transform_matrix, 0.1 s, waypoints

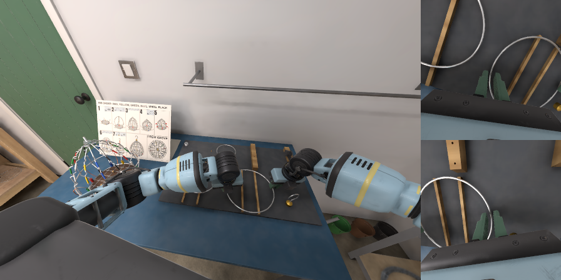R 570 -132 40, 15 18 -97, 37 -92 -11, 14. L 492 61 42, 23 -2 -97, 37 -93 10, 14. Base. Head 18 40. Camera 164 26 582, 73 24 -64, 31 -95 0
right matrix: 0.918 0.367 0.152 0.570 0.340 -0.924 0.175 -0.132 0.204 -0.109 -0.973 0.040; gripper: 0.014
left matrix: 0.902 0.365 0.230 0.492 0.379 -0.925 -0.018 0.061 0.206 0.103 -0.973 0.042; gripper: 0.014
base: 0.000 0.000 0.000
head: 0.315 0.699

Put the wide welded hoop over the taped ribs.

right matrix: 0.918 0.367 0.153 0.572 0.340 -0.924 0.175 -0.130 0.206 -0.109 -0.972 0.032
left matrix: 0.902 0.366 0.232 0.494 0.380 -0.925 -0.019 0.061 0.207 0.105 -0.973 0.031
base: 0.000 0.000 0.001
head: 0.330 0.699
